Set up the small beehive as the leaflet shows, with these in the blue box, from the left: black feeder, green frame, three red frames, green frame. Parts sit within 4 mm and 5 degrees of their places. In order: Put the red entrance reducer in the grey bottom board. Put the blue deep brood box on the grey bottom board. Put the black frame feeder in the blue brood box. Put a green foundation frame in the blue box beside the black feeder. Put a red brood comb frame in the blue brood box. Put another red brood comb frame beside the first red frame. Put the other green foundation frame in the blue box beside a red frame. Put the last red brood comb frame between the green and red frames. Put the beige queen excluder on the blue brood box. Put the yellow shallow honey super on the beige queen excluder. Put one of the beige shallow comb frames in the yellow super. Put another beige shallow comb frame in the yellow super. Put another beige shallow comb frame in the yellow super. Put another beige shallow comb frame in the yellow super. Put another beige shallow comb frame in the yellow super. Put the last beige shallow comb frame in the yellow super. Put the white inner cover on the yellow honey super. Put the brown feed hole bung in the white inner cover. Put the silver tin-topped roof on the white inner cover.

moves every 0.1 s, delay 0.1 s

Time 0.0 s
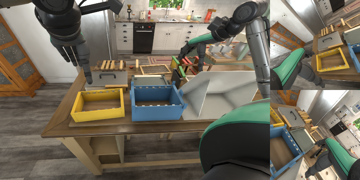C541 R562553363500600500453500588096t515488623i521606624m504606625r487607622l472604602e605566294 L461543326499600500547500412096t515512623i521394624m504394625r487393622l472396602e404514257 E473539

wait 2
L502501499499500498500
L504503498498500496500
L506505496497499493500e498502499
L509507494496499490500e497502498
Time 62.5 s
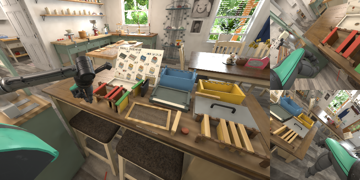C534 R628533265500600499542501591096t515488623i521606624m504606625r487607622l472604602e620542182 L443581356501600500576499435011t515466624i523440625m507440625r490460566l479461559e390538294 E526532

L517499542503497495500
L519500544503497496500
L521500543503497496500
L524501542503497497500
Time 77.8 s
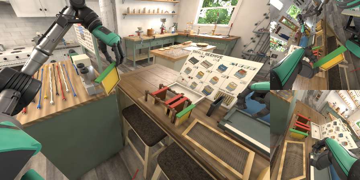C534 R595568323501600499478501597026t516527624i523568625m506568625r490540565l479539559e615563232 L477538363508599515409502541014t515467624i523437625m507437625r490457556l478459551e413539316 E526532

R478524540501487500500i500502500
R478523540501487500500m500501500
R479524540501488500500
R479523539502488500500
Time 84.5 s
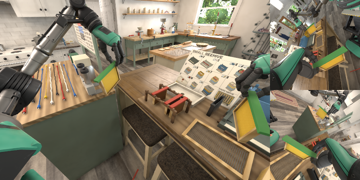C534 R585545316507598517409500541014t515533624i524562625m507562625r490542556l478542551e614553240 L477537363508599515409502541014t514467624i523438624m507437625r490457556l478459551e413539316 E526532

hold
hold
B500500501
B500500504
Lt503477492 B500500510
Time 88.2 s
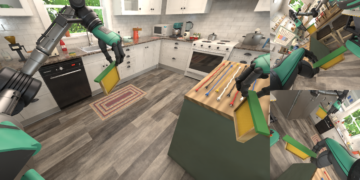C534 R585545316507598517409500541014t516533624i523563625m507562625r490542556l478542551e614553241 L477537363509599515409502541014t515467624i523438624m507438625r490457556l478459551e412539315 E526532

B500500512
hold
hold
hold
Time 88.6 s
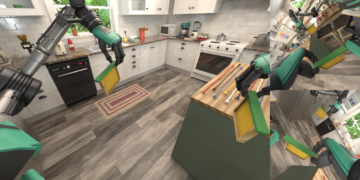C534 R585545316507598517409500541014t516533624i523563625m507562625r490542556l478542551e614553240 L477537363509599515409502541014t515467624i523438624m507438625r490457556l478459551e413539316 E526532

hold
hold
R498511500 L504511498
R496525500 L509523495
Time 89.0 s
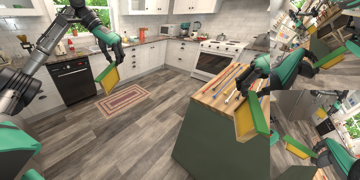C534 R585545316507598517409500541014t516533624i523563625m507562625r490542556l478542551e614554239 L477538363509599515409502541014t515467624i523438624m507438625r490457556l478459551e412540316 E526532

R495538499501500500500 L514535493
R494546499 L518543492501500499500
R494550499501500500500 L519547491
R493551500 L519548491
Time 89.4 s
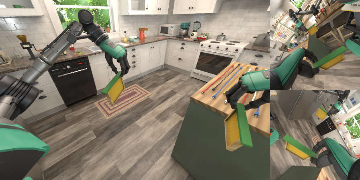C534 R583563316507598518409499542014t516533624i523563625m507562625r490542556l478542551e614564232 L484554360509598516409502541014t515467624i523438624m507438625r490457556l478459551e408546312 E526532

R493551500501500500500 L519548491501500498500e492511492
R493551500 L519548491e494510493
R493551499501499500500 L519547491e497511495
R494550498 L519547491
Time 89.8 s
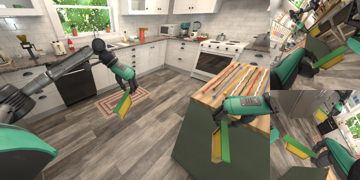C534 R580585316507598519409499542014t516533624i523563625m507562625r490542556l478542551e613573224 L492576356510598516409502541014t515467624i523438624m507438625r490457556l478459551e406551309 E526532

R494551497501500500500 L518548491501501499500
R494551497502500499500 L517548491
R494551496502500499500t501525490 L515549491501500498500
R495550495502500499500 L512550491
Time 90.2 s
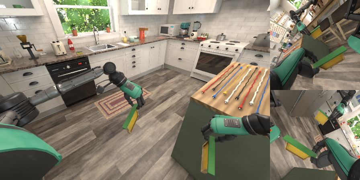C534 R577607316508598521409499541014t516533624i523563625m507562625r490542556l478542551e609580218 L500597352511598517409503542014t515467624i523438624m507438625r490457556l478459551e407558308 E526532

R495550494502500499500 L509550491501500499500
R495550493503500499500 L508550491502500499500
R495551492503500499500 L506550491502500499500e503514495
R495551492503500499500 L504551490502500499500e502514494
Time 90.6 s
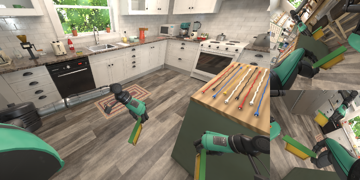C534 R576630313509597524409498541014t515533624i523562625m507562625r490542556l478542551e606586211 L504619349513597519409503542014t515467624i523438624m507438625r490457556l478459551e409565306 E526532

R496550491503500498500 L501551491503500498500e502515492
R496550491 L499551490503500498500e502517491
R496549491502500499500 L497551491503500499500e504517491
R496551491503500499500 L496552491503500499500e505518491
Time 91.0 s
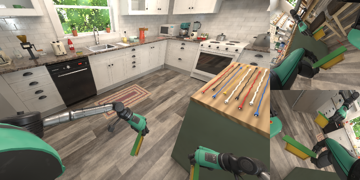C534 R574652310511596527409499541014t515533624i523562625m507562625r490542556l478542551e600591208 L504642345514596522410504543014t515467624i523438624m507438625r490457556l478459551e411573303 E526532

R496550491503500498500 L496551492
R496550491503500498500 L495552490502500499500
R496549491 L495551490503500499500
R496550490502500499500 L495551491503500499500
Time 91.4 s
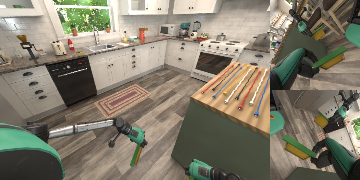C534 R572675307512594531409498541014t515533624i523562625m507562625r490542556l478542551e593597208 L503665341516595525410504543014t515467624i523438624m507438625r490457556l478459551e415582298 E526532

R496547492503500499500 L496551491503500499500
R497541493 L496550491503500499500
R498530494501500499500 L496547491503500499500
R499518496501500499500 L496543492502500499500
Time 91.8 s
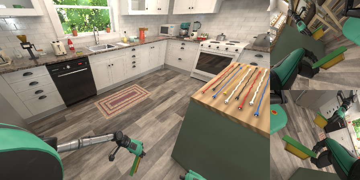C534 R571694304513593533409498541014t515533624i523562625m507562625r490542556l478542551e584602212 L501687338518594529410504543014t515467624i523438624m507438625r490457556l478459551e424593291 E526532

R499508498501500499500 L497531494502500499500
L499519496
L499509498
hold
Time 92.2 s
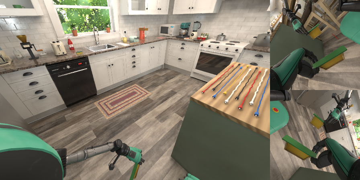C534 R570697303514593534409498541014t515533624i523562625m507562625r490542556l478542551e583602212 L500699335519593531410504544014t515467624i523438624m507438625r490457556l478459551e430598288 E526532

R500500500
hold
E498501
Lt502476491i499512496 E482511
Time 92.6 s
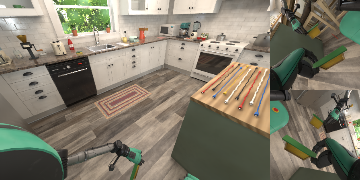C534 R570698303514593534409498541014t515533624i523562625m507562625r490542556l478542551e583602212 L500699335519593531410504544014t515467624i523438624m507438625r490457556l478459551e430598288 E526532

E453528
E421547
E398560
E395562
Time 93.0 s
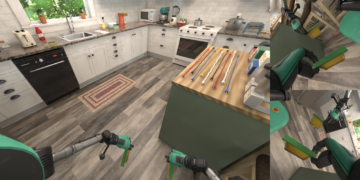C544 R548694321504593537401498515014t515533624i523562625m507562625r490542556l478542551e585599237 L471696333510593535402504517014t514467624i524438624m507437625r490457556l478459551e417595268 E510541

E412552
E444533
hold
hold
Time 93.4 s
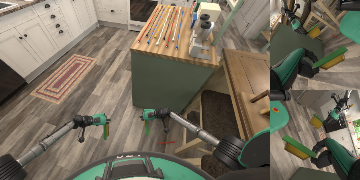C554 R518691333493593536401498485014t515533624i523562625m507562625r490542556l478542551e579596264 L442693322499593537401504487014t514467624i524438624m507437625r490457556l478459551e409591244 E493552

hold
hold
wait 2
R494507498 L502508500
R488516497 L504516500
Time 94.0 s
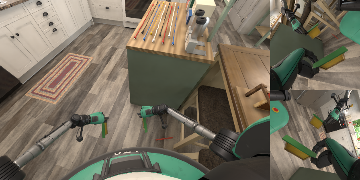C554 R517691334492593536401498484014t515533624i523562625m507562625r490542556l478542551e577596266 L441693321498593537401504486014t514467624i524438624m507437625r490457556l478459551e411592243 E492552

R483523496 L506523499
R481525496 L506525498
R484520496 L505520498
R491512497 L503512499
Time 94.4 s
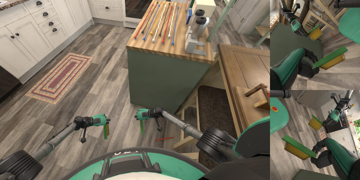C554 R509701332492593536401497483014t515533624i523562625m507562625r490542556l478542551e564598268 L443703321499593537401504486014t514467624i524438624m507437625r490457556l478459551e422595249 E492552

R496505499 L502505499
Rt503525489i499488496m499487494 L501501500t504476490i498511496
hold
hold
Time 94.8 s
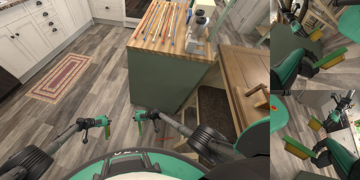C554 R508703331492593536401498484014t515533624i524562625m507562625r490542556l478542551e561598269 L444705321498593537401504486014t515467624i524438624m507438625r490457556l478459551e424595251 E492552

L500500500
R500502499e501502500 L500502500e498502500
R500505499e501507498 L500505499e499506498
R500510499e500512497 L500510499e500512496
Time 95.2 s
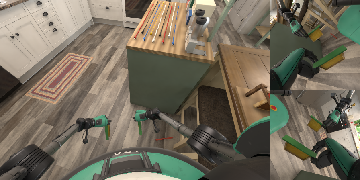C555 R508704331492593536401498484014t516533624i524562625m507562625r490542556l478542551e561599269 L444705321498593537401504486014t515467624i524438625m507438625r490457556l478459551e424596251 E492552

R500514499e500516497 L500514499e500517495
R500517500e502521497 L500517500e499521495
R500520500e501523498 L500520500499500500500e499524496
R500523500e498524499 L500524500e502525499
